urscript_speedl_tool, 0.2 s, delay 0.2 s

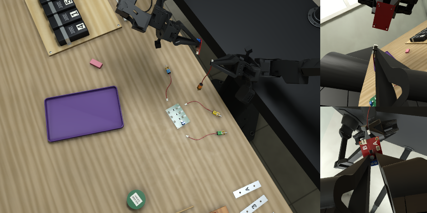R 118 643 422, 91 35 -21, -8 66 75, 9. L 178 697 380, -98 -20 -7, -19 69 70, 5. Camera 1661, 3 94 34, 100 -4 0

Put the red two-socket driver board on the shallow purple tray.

speedl(in_tool([0.000, 0.000, 0.000, 0.00, 0.00, 0.00]), a=5) # right
rq_move(255) # right
speedl(in_tool([0.002, 0.003, -0.003, -0.02, 0.02, 0.01]), a=5) # left
rq_move(255) # left
